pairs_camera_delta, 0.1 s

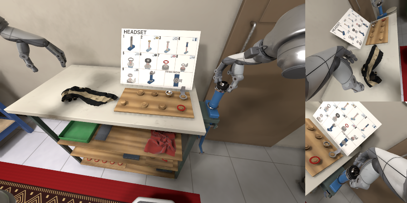R 282 -69 458, 1 75 67, -16 -66 74, 50, tips 13 18 134, 26 84 135, 7 84 136, -11 43 71. L -435 -148 483, 0 74 67, -82 38 -42, 81, tips 11 -2 134, 25 -100 136, 7 -100 135, -11 -100 131. Base. Head 5 42. Camera 391, 0 -74 -67

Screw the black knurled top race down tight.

R: position x=+0 y=-1 z=+1 rotation rx=+0.4 ry=-12.2 rz=-9.7 grip=-1 thumb thumb_x=+0 thumb_y=+0 thumb_z=+0 index index_x=+0 index_y=+0 index_z=+0 middle middle_x=+0 middle_y=+0 middle_z=+0 ring ring_x=+0 ring_y=+0 ring_z=+0 | L: position x=+0 y=+0 z=+0 grip=-1 thumb thumb_x=+0 thumb_y=+1 thumb_z=+0 index index_x=+0 index_y=+0 index_z=+0 middle middle_x=+0 middle_y=+0 middle_z=+0 ring ring_x=+0 ring_y=+0 ring_z=+0 | base forward=+0 left=+0 turn_left=+0.0
